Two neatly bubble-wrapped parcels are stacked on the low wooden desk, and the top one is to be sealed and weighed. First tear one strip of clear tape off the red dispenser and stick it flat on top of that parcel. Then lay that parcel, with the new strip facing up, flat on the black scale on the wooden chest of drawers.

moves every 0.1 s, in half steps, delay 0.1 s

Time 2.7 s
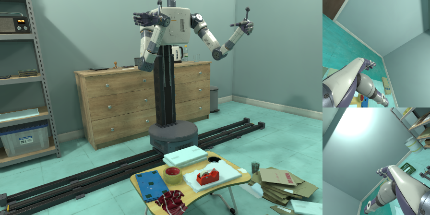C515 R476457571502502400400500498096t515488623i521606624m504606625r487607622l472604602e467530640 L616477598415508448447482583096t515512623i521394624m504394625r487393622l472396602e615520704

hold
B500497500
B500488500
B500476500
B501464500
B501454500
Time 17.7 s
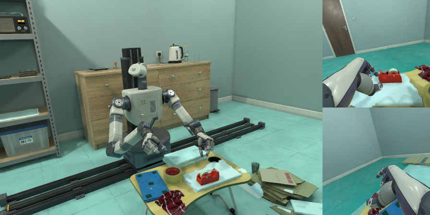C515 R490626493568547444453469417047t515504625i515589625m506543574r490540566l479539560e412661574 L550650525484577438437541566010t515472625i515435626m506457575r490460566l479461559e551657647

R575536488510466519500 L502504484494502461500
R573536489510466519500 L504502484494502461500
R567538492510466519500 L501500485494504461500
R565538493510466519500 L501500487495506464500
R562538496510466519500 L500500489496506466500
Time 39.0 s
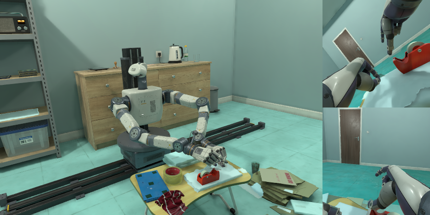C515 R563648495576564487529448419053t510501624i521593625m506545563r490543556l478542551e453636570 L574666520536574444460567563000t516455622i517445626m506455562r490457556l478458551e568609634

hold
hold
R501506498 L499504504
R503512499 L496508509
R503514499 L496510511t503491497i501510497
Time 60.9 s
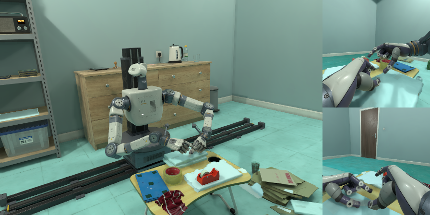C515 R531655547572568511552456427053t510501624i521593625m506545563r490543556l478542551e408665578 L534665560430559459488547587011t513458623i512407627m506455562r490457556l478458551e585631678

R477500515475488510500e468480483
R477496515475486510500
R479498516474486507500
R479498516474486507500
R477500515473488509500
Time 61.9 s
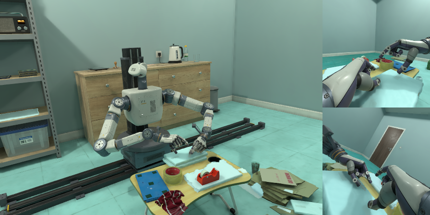C515 R519654554560579490573440468053t510501624i521593625m506545563r490543556l478542551e392654570 L534665560430559459488547587011t513458623i512407627m506455562r490457556l478458551e585631678

R488498508485492505500
R494500504
hold
hold
hold
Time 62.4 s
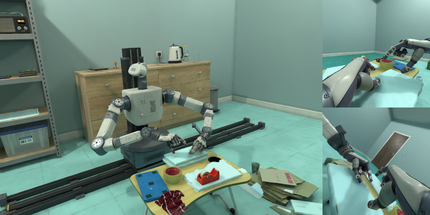C515 R516654556558580484577440479053t510501624i521593625m506545563r490543556l478542551e389651569 L534665560430559459488547587011t513458623i512407627m506455562r490457556l478458551e585631678

Rt505502501i500503499m500499501
Rt533519501i501514496m500495514r500498504l500499501
Rt556545489i503529489m498514549r500498532l502496514
Rt556568470i504539480m497565560r496531561l497509542
Rt525578455i504534478m498609526r491587549l486549551
Rt493564458i503519486m500595493r493604510l479581523
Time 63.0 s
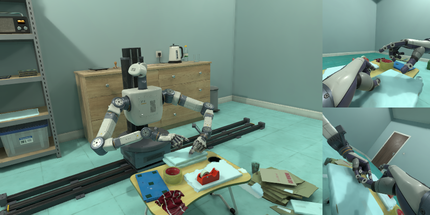C515 R516654556558580484577440479035t573553608i524628611m504577623r488550605l479540579e389651569 L534665560430559459488547587011t513458623i512407627m506455562r490457556l478458551e585631678

Ri502508492l483572494
Rt486513493i499499501m501512490l493533486
Rt495495506i493478517m499482512r500498502l499508493
Rt494479513i490445528m499433519r502452521l502481511
Rt484466513i493420521m501401488r506409502l511441508
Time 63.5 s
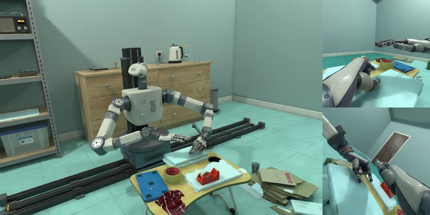C515 R516654556558580484577440479025t559601576i524636605m504647608r483642600l459617590e389651569 L534665560430559459488547587011t513458623i512407627m506455562r490457556l478458551e585631678

Rt472456503i497429507m503419459r507409463l517424481
Rt470461493i500458497m503459451r505446450l514443463
Ri501484497r502485466l509479464
Rt491489496l504497484
Rt498497498r500500494l502500494
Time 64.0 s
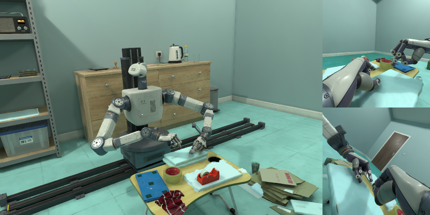C515 R516654556558580484577440479000t524547582i517551625m506544575r490540571l477539565e389651569 L534665560430559459488547587011t513458623i512407627m506455562r490457556l478458551e585631678

R509504499500504500500t498498499i500498499l500500496
R522512498500510500500t498499499
R537520499500516500500l500500498
R543522499500520500500
R545524500500522500500
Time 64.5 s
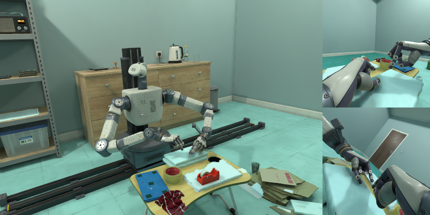C515 R521657556557580480575440473000t522544580i518546624m506544574r490540567l478539560e394656571 L534665560430559459488547587011t513458623i512407627m506455562r490457556l478458551e585631678

R543524499500520500500
R538524502500516500500
R527522502498510499500
R516520502
R510518502
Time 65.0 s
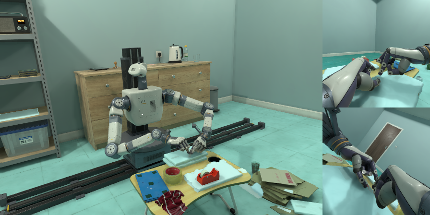C515 R530662555554580473571440463000t522544580i518546624m506544574r490540567l478539560e408666580 L534665560430559459488547587011t513458623i512407627m506455562r490457556l478458551e585631678

R506516500
R504514501
R502514501
R500512500
R500512500
